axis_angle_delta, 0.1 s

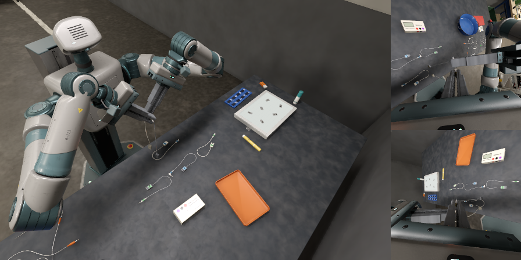R 469 -55 332, 31 58 -75, -29 -70 -66, 5. L 440 -31 334, -13 -62 -77, -37 -69 62, 7. Camera 851 -417 889, -31 57 -76, 83 55 8

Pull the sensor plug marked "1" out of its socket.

right position: 1.8 -0.9 0.1; rotation: -0.06 -0.70 -0.72 0.6; gripper: 0.0
left position: -0.1 0.1 0.0; rotation: 0.35 0.53 -0.77 0.3; gripper: 0.0
